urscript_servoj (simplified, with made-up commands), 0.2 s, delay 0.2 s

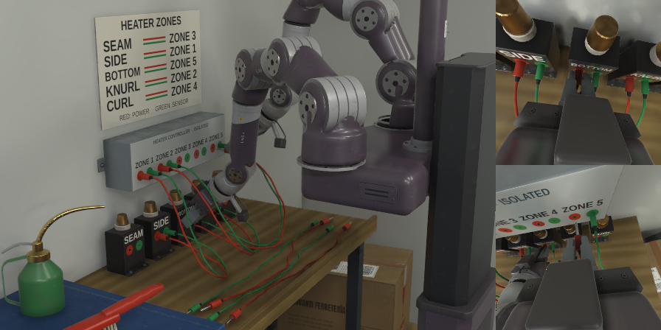R joints -1 28 26 116 -1 -35 0, 528 -177 236, 71 3 -70, 4 -100 0, 13. L joints -32 65 25 78 43 -34 -13, 558 -17 70, 70 2 -71, 2 -100 0, 13. Torso joints 867. Base. Camera -485 1351 680, 52 -82 -26, -85 -53 -1
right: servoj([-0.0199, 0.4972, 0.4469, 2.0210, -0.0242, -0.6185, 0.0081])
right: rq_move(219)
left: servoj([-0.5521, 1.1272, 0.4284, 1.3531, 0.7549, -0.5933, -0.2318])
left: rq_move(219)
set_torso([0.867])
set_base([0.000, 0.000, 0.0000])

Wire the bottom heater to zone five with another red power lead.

right: servoj([-0.0126, 0.5037, 0.4385, 2.0052, -0.0473, -0.6040, 0.0053])
right: rq_move(254)
left: servoj([-0.5535, 1.1260, 0.4306, 1.3552, 0.7548, -0.5971, -0.2303])
left: rq_move(178)
set_base([0.000, 0.000, -0.0001])
